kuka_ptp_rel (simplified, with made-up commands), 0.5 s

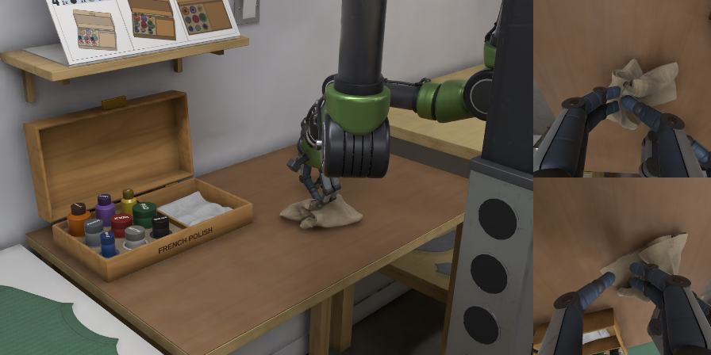R joints -13 -1 89 2 -54 -165, 481 -93 889, -15 18 -97, -99 -3 14, 20, tips 0 -18 145, 12 19 146, -12 18 146. L joints -41 -6 94 -24 -55 -128, 399 -31 890, -2 -13 -99, 100 -1 -2, 0, tips 0 8 142, 12 -9 145, -12 -9 144. Torso joints 802. Base. Camera -586 964 1527, 70 -60 -39, -64 -76 1

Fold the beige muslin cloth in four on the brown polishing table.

R: PTP_REL {A1 -0.06, A2 4.14, A3 -11.40, A4 5.59, A5 -0.37, A6 -2.41}
R: GRIP(6.5)
R: SET_thumb({thumb_x 0.0, thumb_y 7.8, thumb_z -2.7})
R: SET_index({index_x 0.0, index_y -7.1, index_z -0.5})
R: SET_middle({middle_x 0.0, middle_y -6.7, middle_z -1.5})
L: PTP_REL {A1 -0.07, A2 -0.08, A3 0.11, A4 -0.07, A5 -0.03, A6 0.08}
